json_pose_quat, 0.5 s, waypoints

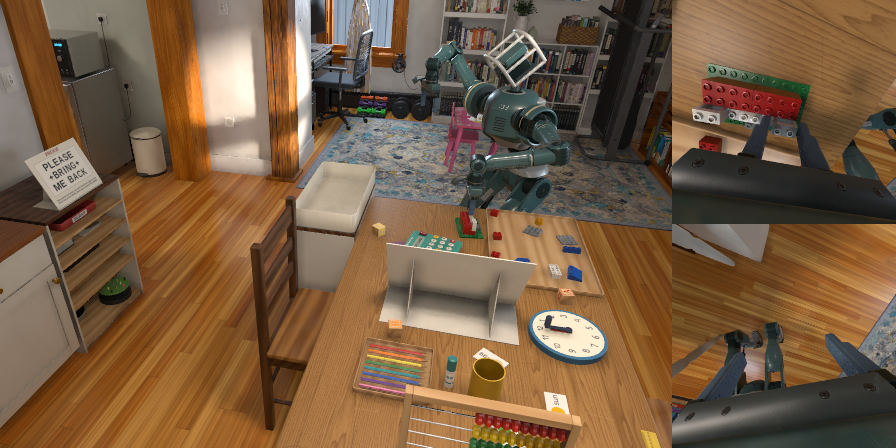R 321 -266 1054, 0 0 -100, 0 -100 0, 110. L 449 373 805, -1 0 -100, -44 -90 0, 37. Base. Camera 1613 1900 1768, -30 -82 -49, -94 34 1
{"right": {"position": [0.321, -0.266, 1.054], "rotation": [0.000, -1.000, 0.000, 0.000], "gripper": 0.110}, "left": {"position": [0.449, 0.373, 0.805], "rotation": [0.001, -0.974, 0.227, 0.004], "gripper": 0.037}, "base": [0.000, 0.000, 0.000]}

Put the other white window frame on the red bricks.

{"right": {"position": [0.320, -0.266, 1.055], "rotation": [0.000, -1.000, 0.000, -0.001]}, "left": {"position": [0.449, 0.373, 0.808], "gripper": 0.000}, "base": [0.001, 0.000, 0.000]}
